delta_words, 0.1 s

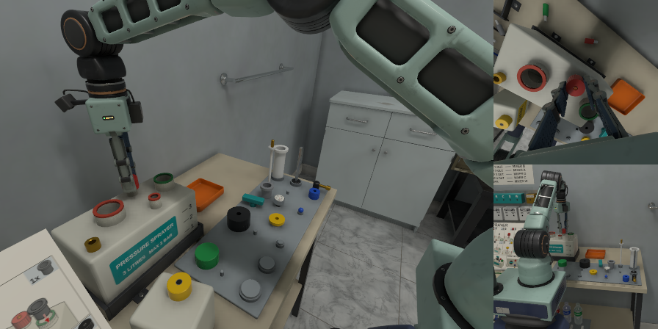R -252 286 452, 1 100 0, -31 0 95, 32. Base. Camera 1232, 2 47 88, 100 -3 0

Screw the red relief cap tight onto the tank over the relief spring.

R left 1 down 1 away 1 cw 28 close 11 B500500500
